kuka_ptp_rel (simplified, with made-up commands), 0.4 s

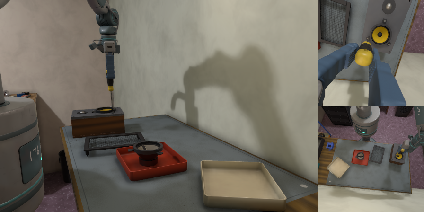R joints -56 37 90 0 53 54, 361 497 1058, 0 -1 -100, -4 100 -1, 28. Torso joints 280. Base. Camera 365 -644 1140, 18 96 -19, 98 -19 -2

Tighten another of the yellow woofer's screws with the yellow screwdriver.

PTP_REL {A1 1.11, A2 0.15, A3 -0.29, A4 0.33, A5 -0.35, A6 43.54}
GRIP(0.0)
